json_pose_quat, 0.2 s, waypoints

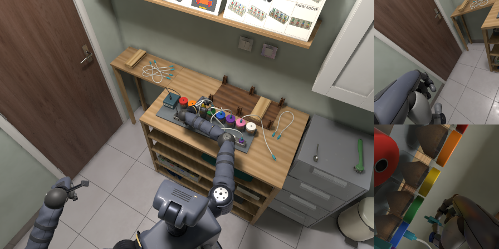R 620 -560 1003, -46 -87 -17, 89 -46 1, 2, tips 18 34 106, 19 57 108, 7 46 62, -10 43 55, -22 42 50. L 420 321 1159, 0 1 -100, -100 0 0, 15, tips 17 -26 106, 17 -68 108, 7 -44 74, -10 -41 66, -21 -39 60. Base. Camera -181 59 2204, 51 -27 -81, -50 -87 -3
{"right": {"position": [0.620, -0.560, 1.003], "rotation": [0.336, 0.655, 0.394, -0.551], "gripper": 0.002, "thumb": [0.018, 0.034, 0.106], "index": [0.019, 0.057, 0.108], "middle": [0.007, 0.046, 0.062], "ring": [-0.010, 0.043, 0.055], "little": [-0.022, 0.042, 0.050]}, "left": {"position": [0.420, 0.321, 1.159], "rotation": [0.003, -0.708, 0.707, 0.002], "gripper": 0.015, "thumb": [0.017, -0.026, 0.106], "index": [0.017, -0.068, 0.108], "middle": [0.007, -0.044, 0.074], "ring": [-0.010, -0.041, 0.066], "little": [-0.021, -0.039, 0.060]}, "base": [0.000, 0.000, 0.000]}

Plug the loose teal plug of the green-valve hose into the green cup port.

{"right": {"gripper": 0.000, "thumb": [0.019, 0.042, 0.102], "index": [0.020, 0.049, 0.103], "ring": [-0.011, 0.043, 0.056], "little": [-0.022, 0.042, 0.051]}, "left": {"position": [0.420, 0.322, 1.158], "index": [0.016, -0.068, 0.108], "ring": [-0.010, -0.040, 0.066], "little": [-0.021, -0.039, 0.059]}}
